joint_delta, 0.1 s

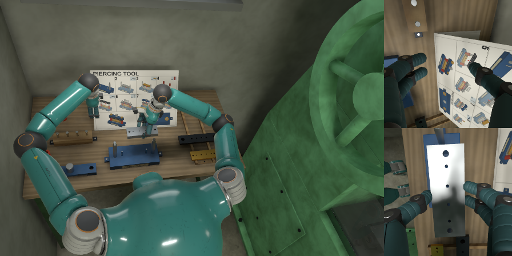R joints 74 43 -41 104 86 -100 79, 443 -67 193, 4 27 -96, 99 -15 0, 42, tips 0 -30 145, 12 29 147, -12 29 147. L joints 94 44 -65 77 80 -82 -140, 610 102 210, 34 -9 -94, 91 -22 35, 61, tips 0 40 146, 12 -39 147, -12 -39 147. Torso joints 486. Base. Camera -297 208 1216, 52 -37 -77, -38 -91 18

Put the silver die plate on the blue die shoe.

R496461474507469517534485t500524492i500480494m500480494 L500500500501500500501501t500501500i500500500m500500500 B500500500
